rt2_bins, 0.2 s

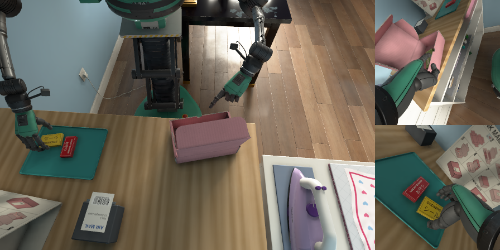R 513 -410 846, 1 0 -100, 99 13 1, 77, tips 15 1 124, 21 93 125, 4 93 125, -13 93 122, -28 94 107. L 362 337 877, 1 -2 -100, -68 74 -2, 0, tips 32 -83 88, 27 -144 97, 5 -40 64, -10 -37 59, -21 -38 54. Base. Camera 849 172 1551, -47 -1 -88, 1 100 -2

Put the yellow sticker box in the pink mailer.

0 128 128 116 128 128 128 50 128 128 128 128 128 128 128 128 128 128 128 128 128 128 128 128 128 128 128 128 128 255 128 128 128 128 128 128 128 128 128 128 128 128 128 128 128 128 128 128
